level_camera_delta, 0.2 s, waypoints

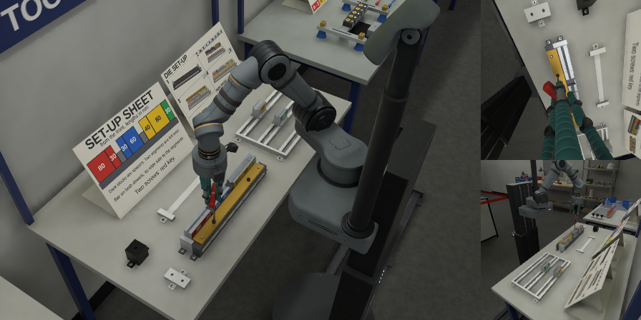R -85 1247 1006, -1 100 -1, -99 0 10, 27. Base. Camera 2295, 0 73 68, 100 0 0

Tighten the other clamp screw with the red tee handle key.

R500503503499554499490 B500500500
